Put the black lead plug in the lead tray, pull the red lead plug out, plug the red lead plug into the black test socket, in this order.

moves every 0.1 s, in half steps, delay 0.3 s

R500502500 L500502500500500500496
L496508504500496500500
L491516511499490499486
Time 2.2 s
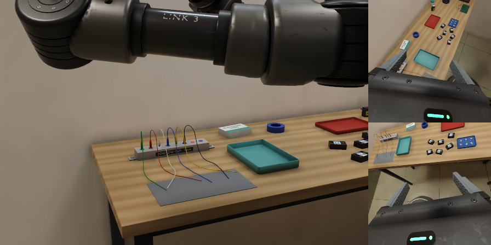C517 R655538418456565562585507552110e743477357 L530513464556563554559516421110e456501385

L485530519496480498500
L477542528493470498490
L472550532493466498500
L469554534493462498490
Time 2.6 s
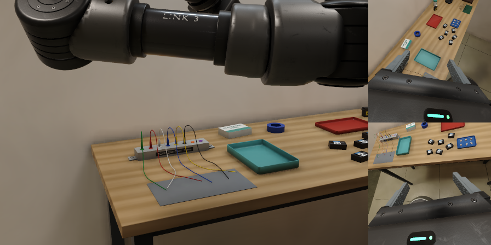C517 R655538418456565562585507552110e743477357 L529515465553563557563515424096e456501384

L469556534494462497500
L468556536494462497489
L469556534492462497500
L469556534492460497490
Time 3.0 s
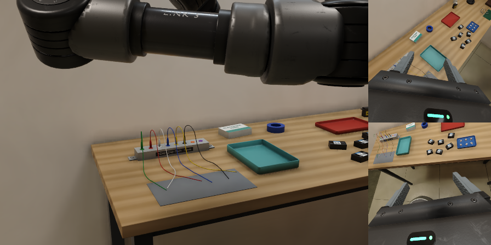C517 R655538418456565562585507552110e743477357 L523525472539565565581510442076e456501385

L468556533493460498500
L468554533493462498490
L468554533493462498500
L468556533493462498490
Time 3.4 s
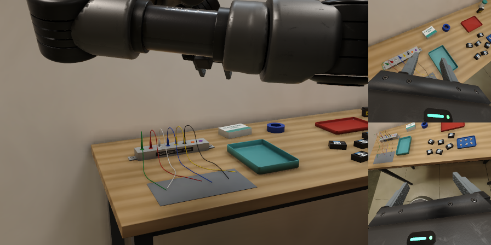C517 R655538418456565562585507552110e743477357 L516537480521568570594505466055e457500390

L469556532493462498500
L469558532492460497491
L471554530492462497500
L469552529493464498494
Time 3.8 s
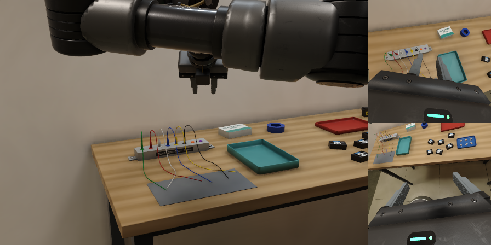C517 R655538418456565562585507552110e743477357 L509548487503572569600502493035e459500400

L474546525494468500500
L480538519496474498500
L485528514496480498500
L490518510497486500500
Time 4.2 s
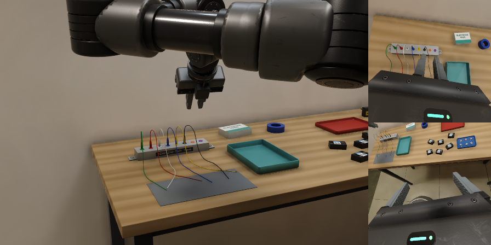C517 R655538418456565562585507552110e743477357 L503559493487576564598500520020e463502412

L494512505
L497506503500498500497
hold
hold
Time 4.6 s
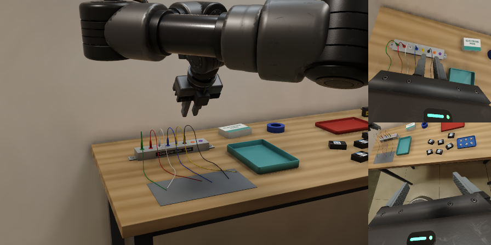C517 R655538418456565562585507552110e743477357 L500564496479578560594500533020e466505419

hold
hold
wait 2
L500504500
hold
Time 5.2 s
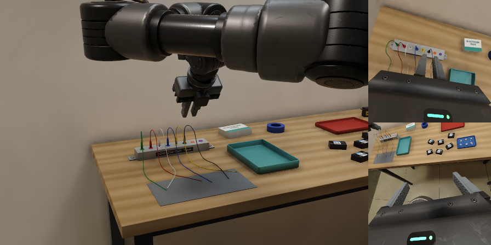C517 R655538418456565562585507552110e743477357 L500565496479578560594500533017e466506420

hold
L501504501
L497510511
L494520522
L491534534
L489542541
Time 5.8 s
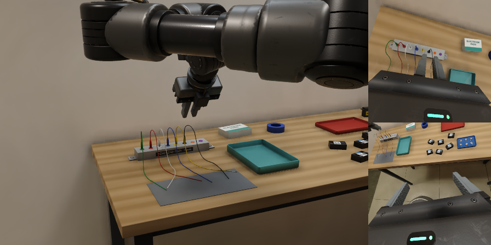C517 R655538418456565562585507552110e743477357 L500565496479578560594500533017e466506420

L489544535
L492544527
L494542520
L495542513
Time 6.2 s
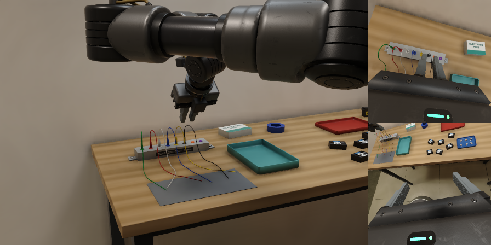C517 R655538418456565562585507552110e743477357 L498571503479578559594500533017e467507422

L497542508
L500542506
L498534504
L499524501
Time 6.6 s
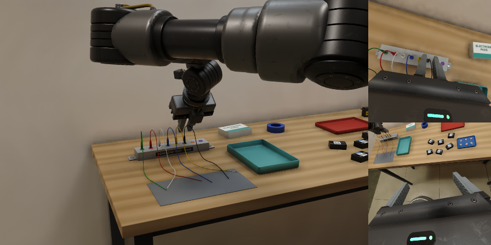C517 R655538418456565562585507552110e743477357 L497580507479578559594500533017e469509424

L500512500
hold
hold
L500502500500500500484
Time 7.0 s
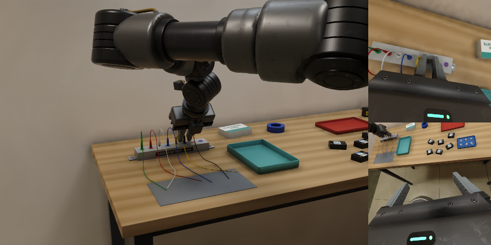C517 R655538418456565562585507552110e743477357 L497587508479578559594500533017e469511425

hold
hold
hold
hold
L500502500
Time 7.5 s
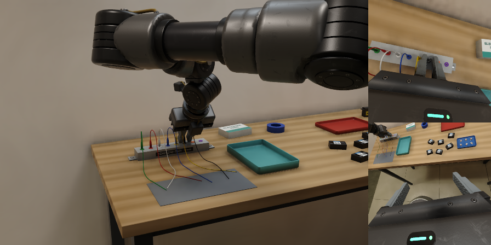C517 R655538418456565562585507552110e743477357 L497587508479578560594500533008e469511425

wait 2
L500490500
L500476500
L500458500
L504446499
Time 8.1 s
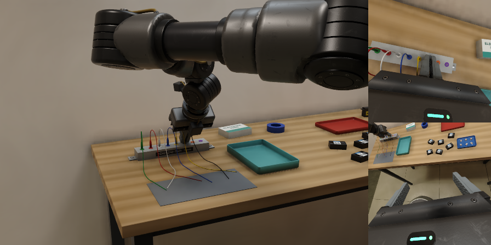C517 R655538418456565562585507552110e743477357 L497587508479578560594500533005e469511425

L519438493
L537436487500502500500
L567456478499506501500
L584484470497508500500
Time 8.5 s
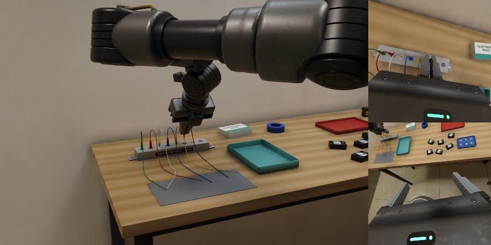C517 R655538418456565562585507552110e743477357 L497579508479577560594500533005e469509424

L569500477
L544504486500504500500e519504529
Re500500500 L530506491500504500500e515488519
Re500502500 L527504491e514480517
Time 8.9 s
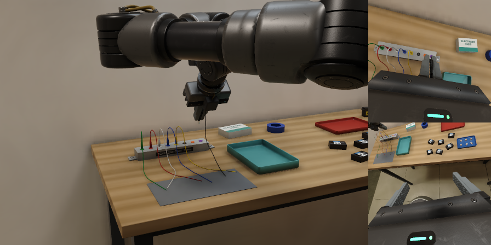C517 R655538418456565562585507552110e743477357 L509569503482578560596500529005e472511429

Re500504500 L529502490499502499500e514478517
Re500502500 L529500490497502500500e515478519
Re500502500 L526502489499502501500e515480519
Re499492499 L540504487500504500500e528470526
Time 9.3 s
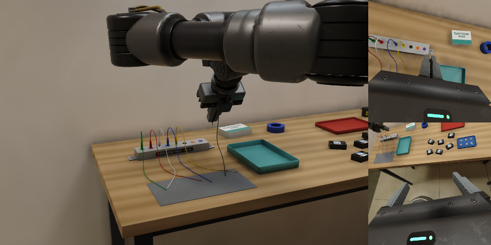C517 R655538418456565562585507552110e743477357 L517570501483578561596500527005e475510434

L569504477499508499500e551452548
L587508470497508500500e570442563
L589518466499506501500e584448569
L577530471499506501500e590458563
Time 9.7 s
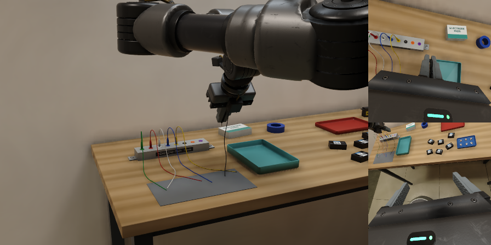C517 R655538418456565562585507552110e743477357 L524570498484578560597500525005e479505438

L557536479e581472550
L539534486e561486536
L523526489e540494522
L513516493e522494512
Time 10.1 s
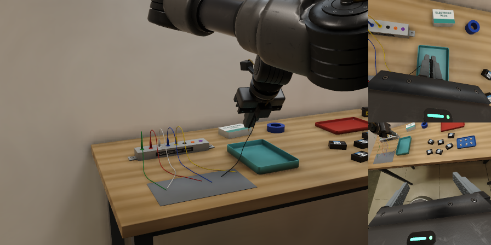C517 R656538418456565562585507552110e743477357 L542573492487578561598501520005e496494452

hold
hold
hold
L500518500
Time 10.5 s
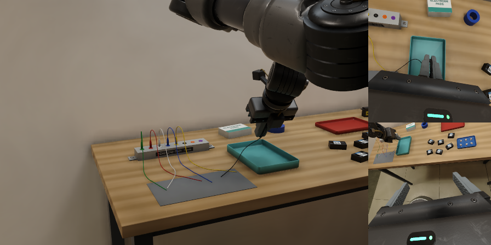C517 R655538418456565562585507552110e743477357 L547578490487579561598500520005e506492458

L500534500
L500544500
L500546500
L500538500
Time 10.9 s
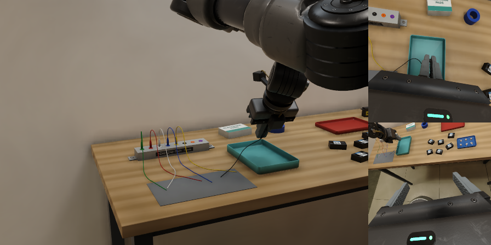C517 R655538418456565562585507552110e743477357 L548579490488579560598500520005e507493458

L500526500501500499520
L500514500
hold
hold
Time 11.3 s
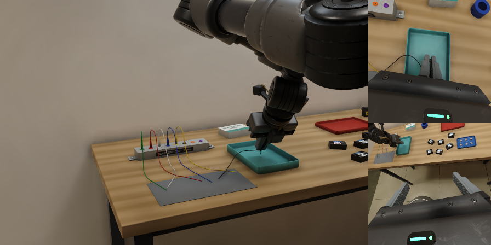C517 R655538418456565562585507552110e743477357 L548588490487579560598501520005e508498460

hold
hold
hold
hold
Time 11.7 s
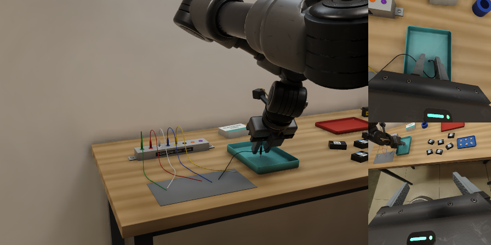C517 R655538418456565562585507552110e743477357 L548590490488578561598500520025e508500460

hold
hold
hold
hold
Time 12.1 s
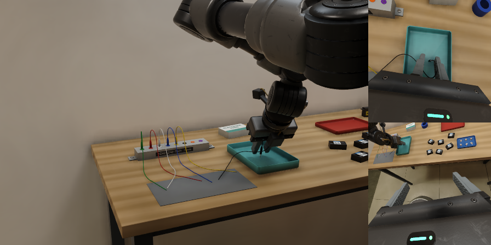C517 R655538418456565562585507552110e743477357 L548590490488578561598500520025e508500460

hold
hold
hold
hold
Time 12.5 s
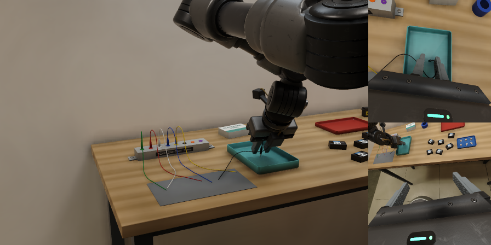C517 R655538418456565562585507552110e743477357 L548590490488578561598500520025e508500460

hold
hold
hold
hold
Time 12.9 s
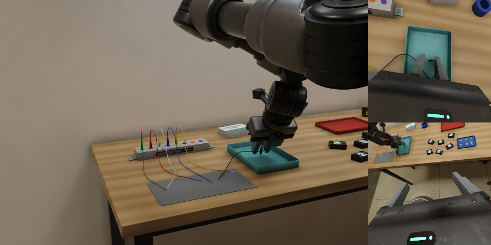C517 R655538418456565562585507552110e743477357 L548590490488578561598500520025e508500460

hold
hold
hold
hold
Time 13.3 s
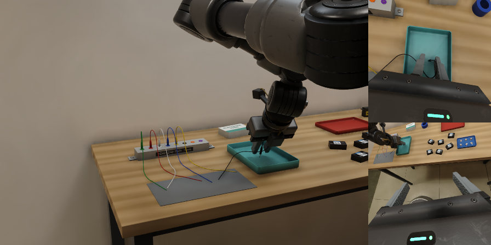C517 R655538418456565562585507552110e743477357 L548590490488578561598500520025e508500460

hold
hold
hold
hold
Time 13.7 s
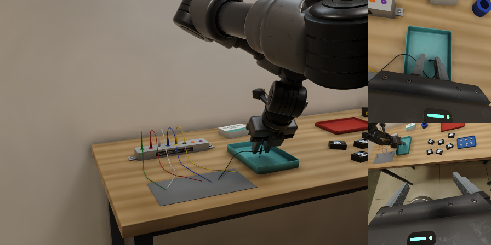C517 R655538418456565562585507552110e743477357 L548590490488578561598500520025e508500460

hold
hold
hold
hold
